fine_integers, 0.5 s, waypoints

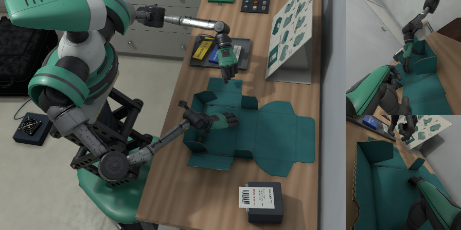R 518 7 -2, 1 2 -100, 63 77 2, 96, tips 15 -37 106, 22 129 107, 4 131 109, -12 130 105, -30 124 85. L 510 216 72, 14 -35 -92, -32 87 -38, 28, tips 16 -17 106, 16 -77 108, 6 -44 74, -10 -40 66, -21 -39 60. Base. Camera 744 -859 1290, -26 56 -79, 95 29 -11
51818,738,-243,10513,29530,365,9600,1487,-3673,10563,2153,12928,10706,395,13059,10860,-1246,13043,10470,-3031,12400,8471,50999,21626,7165,-5304,29565,-5830,2804,1588,-1741,10638,1610,-7716,10783,638,-4373,7411,-976,-4009,6609,-2120,-3889,5953,0,0,0

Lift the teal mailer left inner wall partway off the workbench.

51696,640,-1247,10533,29682,18,9600,1414,-3482,10755,2161,12925,10707,489,12758,11063,-1281,13038,10487,-3023,12504,8327,50660,27411,777,-5288,30932,-1190,2801,1578,-1715,10624,1615,-7704,10780,639,-4373,7486,-979,-4007,6672,-2087,-3868,6011,2,4,-5
